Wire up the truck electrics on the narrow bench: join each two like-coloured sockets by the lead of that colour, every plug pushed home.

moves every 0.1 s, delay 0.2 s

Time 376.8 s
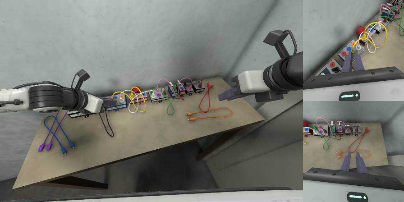C549 R571580319498588547600500505021e637526248 L456605333528576559591499457011e375530258 E498550

L498499497500499500510
L498499497500499500504
hold
L497499497
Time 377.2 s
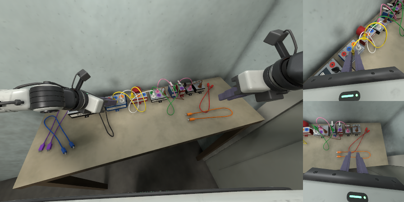C549 R571580319498588547600500505021e637526248 L456605333528576559591499458011e375530259 E498550

hold
hold
R500501500499501500500 L499500499
R497503499494506500500 L497494495
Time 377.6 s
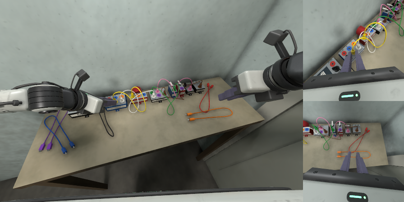C549 R571580319498588547600500505021e637526248 L456605333528576559591499458014e375530258 E498550

R494506499488511501500 L494486490499499501500e496490490
R491508499484515501500 L493474485498496501500
R491510498481517502500 L490466481496492502500
R490511497481518504500 L479464478494486502500
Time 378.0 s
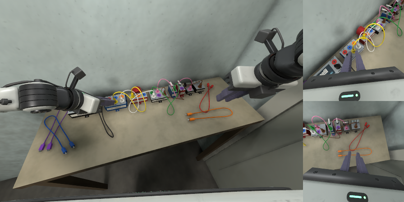C549 R570582319502593536600500493021e634522255 L454600330526576559591500460015e374528256 E498550

R490511498481519505500 L466467477491481502500
R491510498481519507500 L455475475490479502500
R490510498482518508500 L451484475490479502506
R491511498483518509500 L458490479491483501500
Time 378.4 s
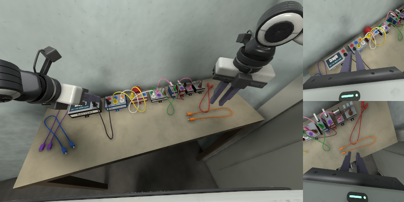C549 R565587318502600506594500465021e625516268 L443585320511583555598499481015e371523247 E498550

R491511499484518510500e495508510 L468493485493487501500
R491511499485519512500e499509505 L483496492496493501500
R491511499485519513500 L495499498
R492511499486518514500
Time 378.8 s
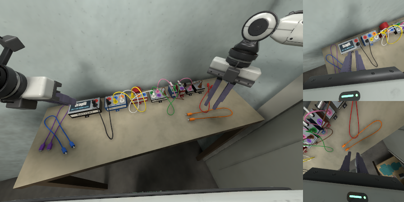C549 R561592317486597481580500441021e622519275 L427581312499588547600499504018e368526236 E498550

R492511499487518515500
R492512499488519516500
R492512499490519516500
R493512498491518517500
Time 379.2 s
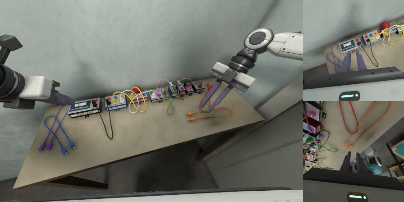C549 R557597316458585469560500420021e623525275 L426581312498589546600500505021e368526236 E498550

R493512498492518518500
R493512499493518519500
R494512499494518518500
R495513499496514514500
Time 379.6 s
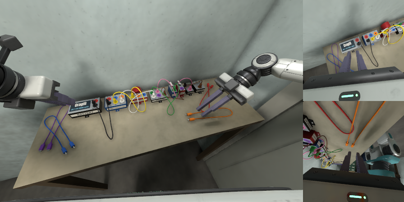C549 R554602316430566474535500406021e629535268 L426581312498589546600500505021e368526236 E498550

R496513500498509509500
R498508500500504504500
hold
R500500500500500500500
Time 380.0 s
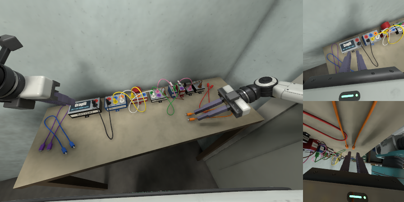C549 R552608315415550485517500402021e632542262 L426581312498589546600500505021e368526236 E498550

hold
R499501500
R496506499
R493512498499501500500e498508503
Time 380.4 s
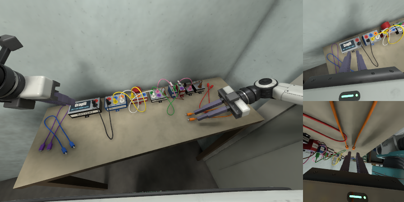C549 R552608316415550485517500401021e633542261 L426581312498589546600500505021e368526236 E498550

R494513499e498508503
R496511500e498505503
R498508500e499504501
R499505500e500506498
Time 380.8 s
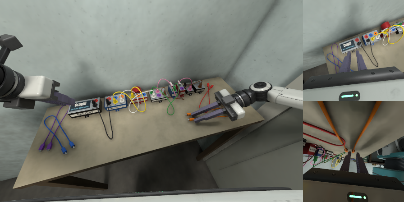C549 R550612315415550486516499401021e632544262 L426581312498589546600500505021e368526236 E498550

Re500504499
L500500500
hold
R500500500500500500479
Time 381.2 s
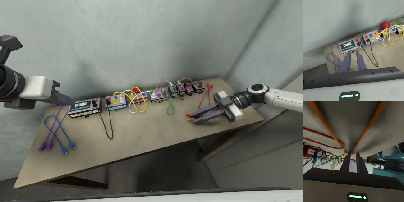C549 R549614315415550486516500401021e632546263 L426581312498589546600500505021e368526236 E498550

hold
hold
hold
hold
hold
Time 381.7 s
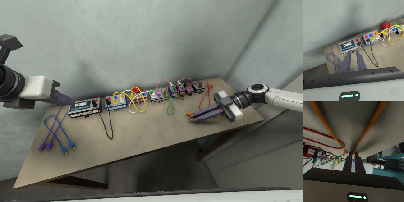C549 R549614315415550486516500401011e632546263 L426581312498589546600500505021e368526236 E498550

R500492500
R500483500
R500476500
R500475499
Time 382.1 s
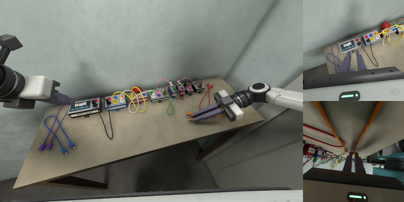C549 R549612315415550486516500401011e632546262 L426581312498589546600500505021e368526236 E498550

R500484500
hold
hold
hold
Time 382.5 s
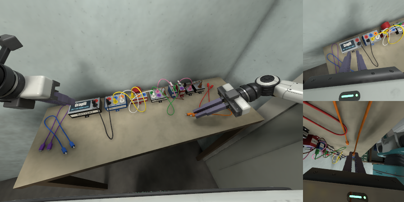C549 R549604315415550486516500401011e633543260 L426581312498589546600500505021e368526236 E498550

R500493500501500492500
R499485500503500484500
R498479499504500478500
R499477499504500475500
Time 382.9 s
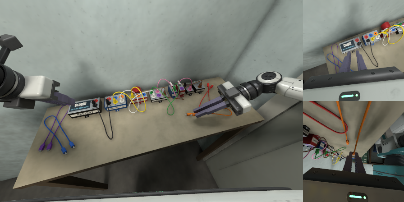C549 R549601315419557486516499401011e633542259 L426581312498589546600500505021e367526236 E498550

R500479501503500476500e494477511
R500484501502500481500e492480514
R500491500501500489500e495487508
Re498495503 L500500500
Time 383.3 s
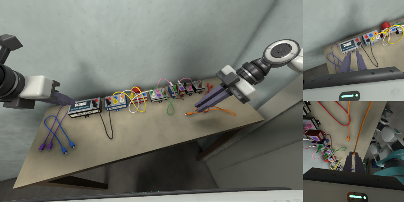C549 R549592315444582491516500401011e633533261 L426581312498589546600500505021e368526236 E498550

R500500500500500500500
hold
hold
B500500507
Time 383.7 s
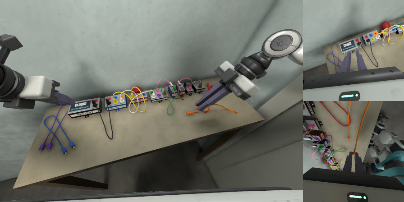C549 R549591315449586491516499401011e631530263 L426581312498589546600500505021e367526236 E498550

B500500520
B500500536
L499500499500499500500 B500500550
R499500500 L499500499 B500500560
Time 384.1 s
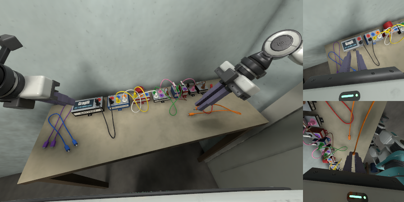C549 R549591315449585491516500401011e632530262 L426581312498589546600500505021e368526238 E498550

R499500500 L499500500 B500500566
L499500500 B500500568
B500500565
B500500558
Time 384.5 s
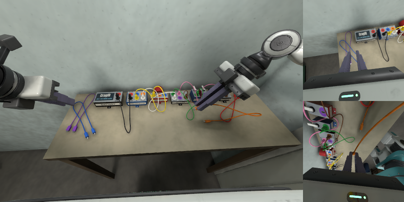C549 R548591315449585491516499401011e633530260 L426581312497589546600500506021e368526240 E498550

B500500548
B500500534
L501500500 B500500518
R501499500
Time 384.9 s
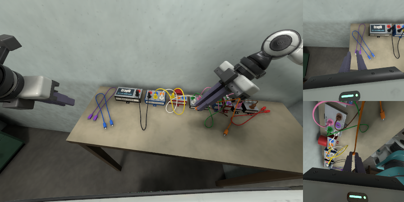C549 R549591315449586491516499401011e632529262 L426581312498589546600500506021e368526238 E498550

L502500501
R501500500
hold
L499500500
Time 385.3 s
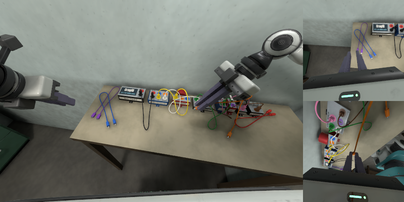C549 R549591315449585491516500401011e631530263 L426581312497589546600500506021e368526236 E498550

hold
hold
hold
R505495492500500498500
R512488482501500495500
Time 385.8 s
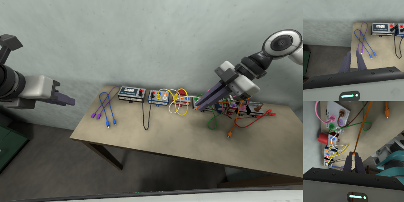C549 R549591315449585491516500401011e631530263 L426581312497589546600500506021e368526237 E498550

R519481470501500492500
R525475462501500490500
R527471457501500489500
R522469457501500489500
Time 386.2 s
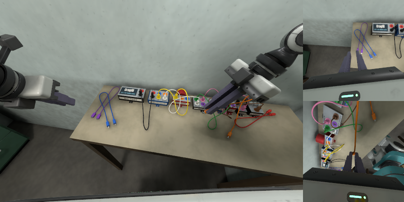C549 R555585306456590493516500401011e634529257 L426581312497589546600500506021e368526236 E498550

R500466469500500488500
R477463484500500488500
R461464497500500488500e472452547
R454467504501501489500e460446549
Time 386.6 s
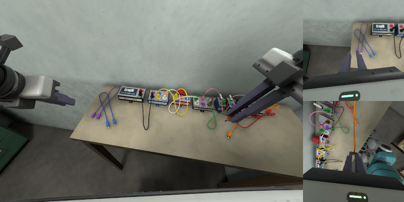C549 R559570291472596496515500401011e637528249 L426581312497589546600500506021e367526237 E498550

R451470507501501490500e450448545
R449473508502500490500
R447481509502500490500
R445489511502500490500
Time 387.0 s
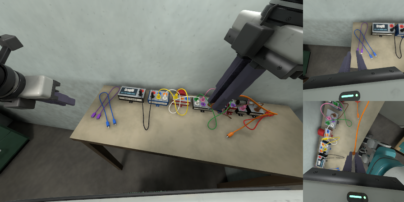C549 R539556292490599498514499401011e620505269 L426581312497589546600500506021e368526237 E498550

R444495513502500490500
R447502515502500490500e427477514
R464518520502500490500e440485507
R484532526502500490500e458500510
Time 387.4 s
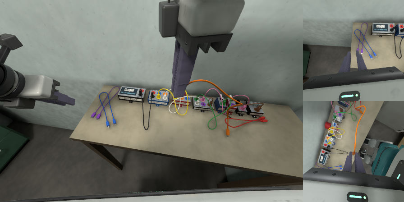C549 R515551297507600500513499401011e589490283 L426581312497589546600500506021e368526237 E498550

R507542528502500490500e479512514
R524548528502501490500e492517514
R530548528502500489500
R527543531502500489500
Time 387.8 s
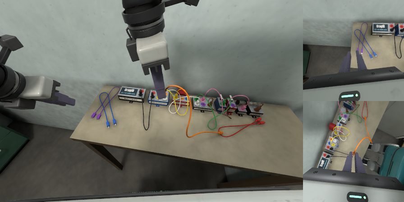C549 R511566308523597502512499401011e568489287 L426581312497589546600500506021e368526236 E498550

R517530542502500488500
R508516552502500488500
R500505555502500489500
R496500553502500491500
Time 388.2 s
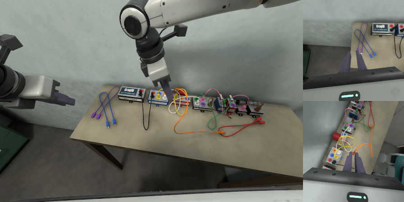C549 R521582324540592504511499401011e563498294 L426581312497589546600500506021e368526236 E498550

R495508546502500494500
R496523536
R498532522
R499534509
